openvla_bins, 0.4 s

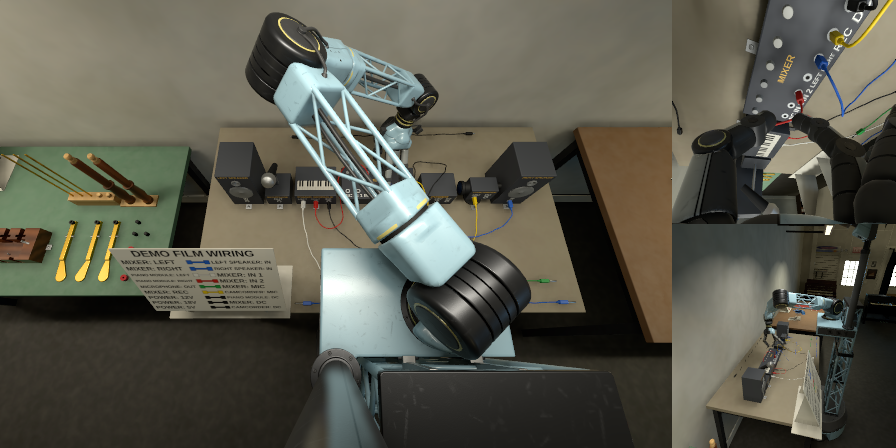R 157 -227 1083, -28 50 82, 33 85 -41, 19, tips 0 -22 175, 30 124 158, 0 20 178, -30 122 159. Base. Head 0 69. Camera 1105, 0 -36 -93

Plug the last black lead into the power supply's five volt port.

128 128 128 128 128 128 199 128 82 132 128 128 128 128 174 132 128 128 128 128 128 128 128 128
